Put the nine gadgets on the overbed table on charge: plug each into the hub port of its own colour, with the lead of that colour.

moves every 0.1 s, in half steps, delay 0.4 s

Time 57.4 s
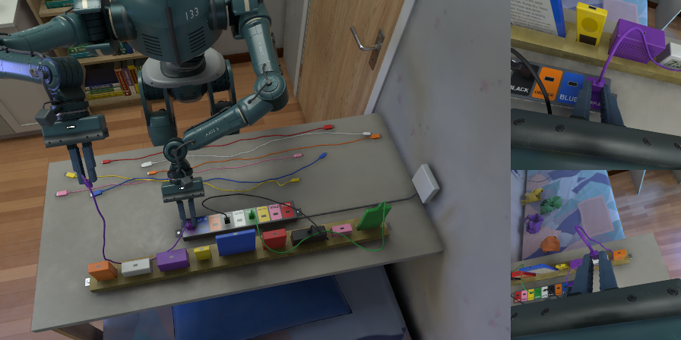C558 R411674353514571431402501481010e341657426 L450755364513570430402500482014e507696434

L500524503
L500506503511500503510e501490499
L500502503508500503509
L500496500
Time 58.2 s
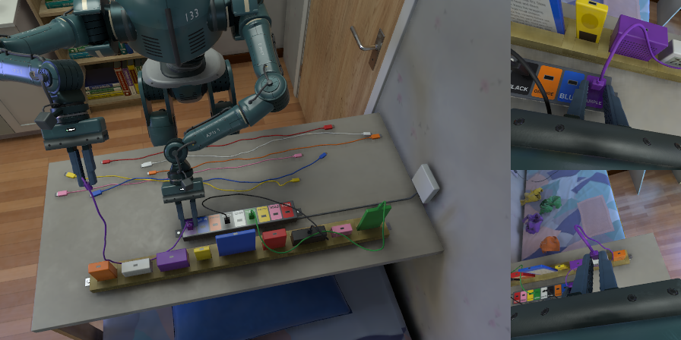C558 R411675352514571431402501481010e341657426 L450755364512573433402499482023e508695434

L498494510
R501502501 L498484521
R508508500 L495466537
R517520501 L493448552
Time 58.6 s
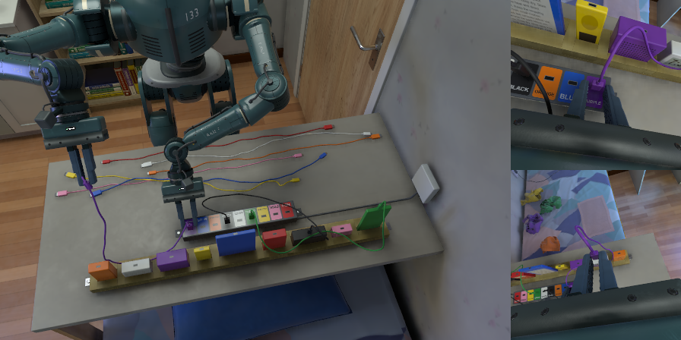C558 R411675352514571431402501481010e341657426 L450755364511573433402499482023e508694434

R533538500 L494428556503500500500e524456503
R547554501 L502412552e521446502
R558568499 L510404547506500500500e525444507
R565578497 L526406544508500500500e536448513
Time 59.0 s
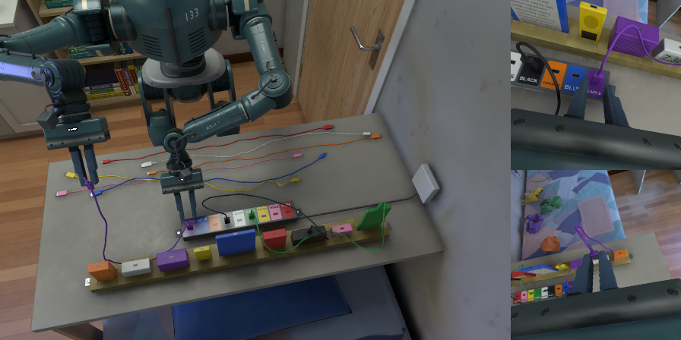C558 R412676352514571431402501481010e341657426 L449749370511573433402499482023e510693434

R565584495 L552422542508500500500e557456524
R566584492 L576440542508500500500e576466536
R560588486 L593460540508500500500e587478548
R551588478 L600474536506500500500e591486558
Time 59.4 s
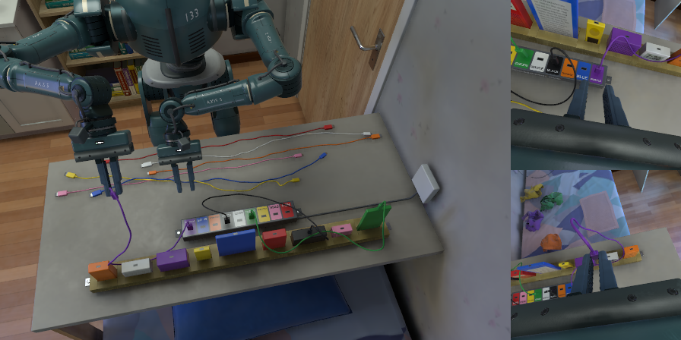C558 R423689352514571431402501482010e347660422 L450730381511575435402499482023e516682435

R537590466 L595486530506500500500
R523590457 L581492524508500500500
R515588460e529544490 L557498516508500500500
R509582468e526536493 L535500509
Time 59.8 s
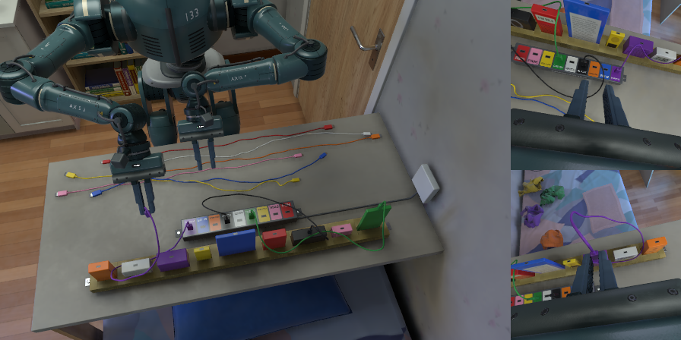C558 R436707349514571431402501482010e358667416 L467718390510579439402499483023e531675443

R505568482 L515500505
R503554492
R502538496 L500500500
R499524499
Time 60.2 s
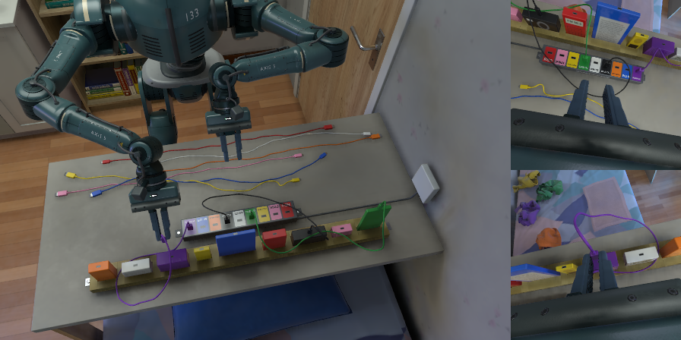C558 R441727341514571431402501482010e366677413 L483717395510582443401500483023e546674454

R500510500
hold
hold
hold
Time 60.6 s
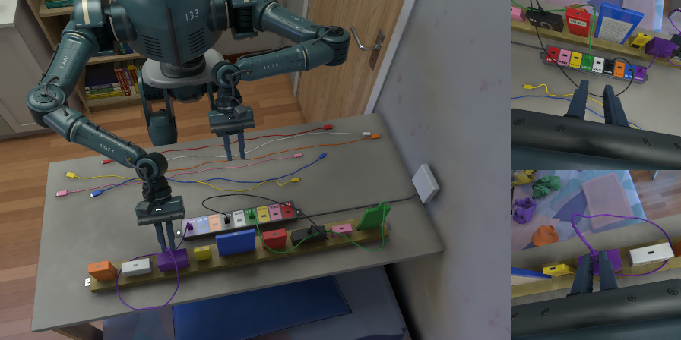C558 R442737339514571431402501482010e369683412 L484717395510582443401500483023e547675456

R500506500
R500512500
R500520500
R499526501
R500530503
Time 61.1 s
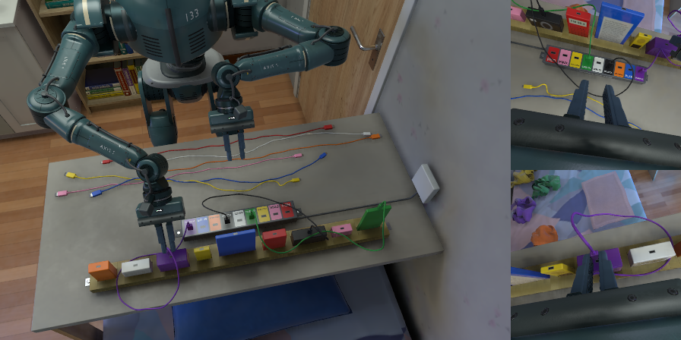C558 R442738339514571431402501482010e370684412 L484717395510582443401500483023e547675456

R500530503503500500500
R500532503506500500500
R498536504507498502500
R498540504
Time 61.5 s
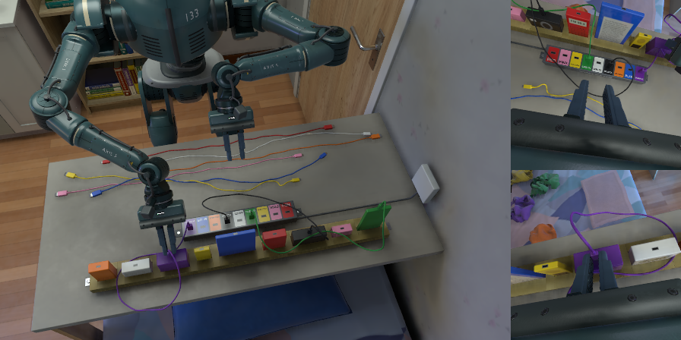C558 R442743339514571431402501482010e370686412 L484717395510582443401500483023e547675456

R498544504510500502500 L502504496503500500500
hold
hold
L500502494
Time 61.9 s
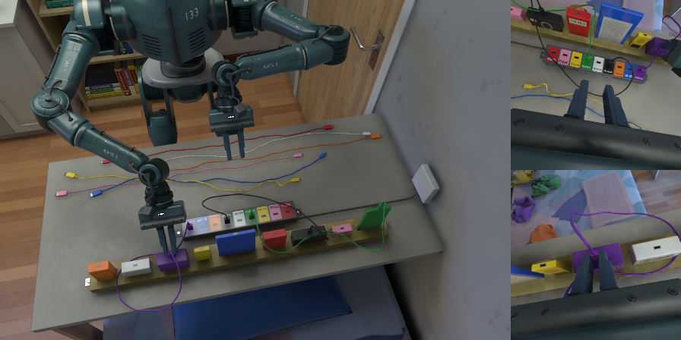C558 R442744339515570430402502481010e370688412 L484717396510581443401500483023e547675456

hold
R498540504
R500522503e507498499
R500506503510500502513e504488499 L500502494500500500500
R500502503
hold
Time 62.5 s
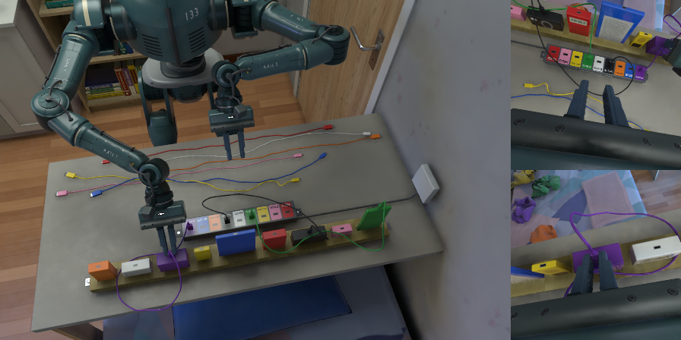C558 R442744339514570430402502482010e370688412 L484717396510582444401500483023e547675456

R500496500
hold
hold
L501500501
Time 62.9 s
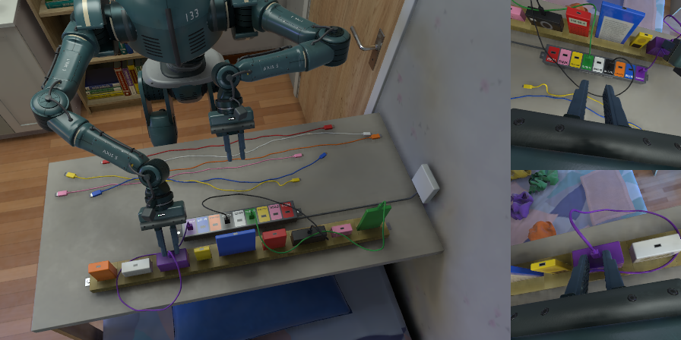C558 R442744340514573433402502482023e370687412 L484717395510582444401500483023e547675456

R498496507 L508502503504506496500
R496492514 L521504508510512491500
R495482524 L537506517516518488500
R493474534501498501500 L553508525519520485500
R489462542504494507500 L566510532519522485500
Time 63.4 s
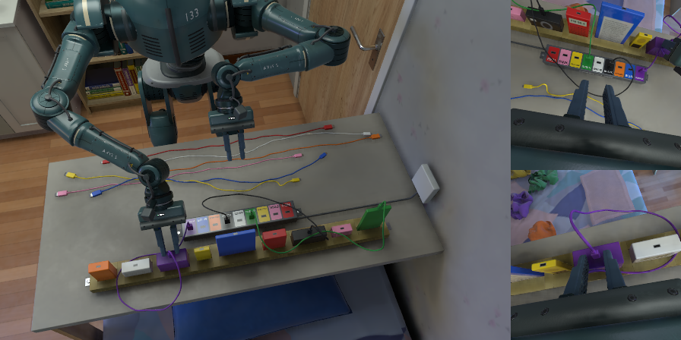C558 R442744340514573433402502482023e370686412 L484717395510582444401500483023e547675456

R487456545509488513500 L575512535521522484500
R485450540515482519500 L579512536521522484500e538500557
R483448537517480525500 L578514535519522483500e533500554
R483450537519478526500 L578514535519522483500e529502552
